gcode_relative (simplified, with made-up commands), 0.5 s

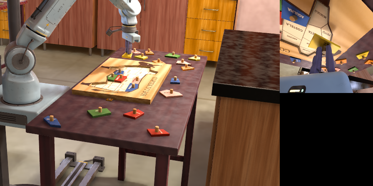R 394 392 100, 0 0 -100, -67 75 0, 11. Base. Camera 849 -1406 575, -20 92 -35, 97 23 5

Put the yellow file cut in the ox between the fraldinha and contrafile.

G91 G1 X35.8 Y-126.2 Z-8.7 A0.0 B0.2 C-1.6 S8.5
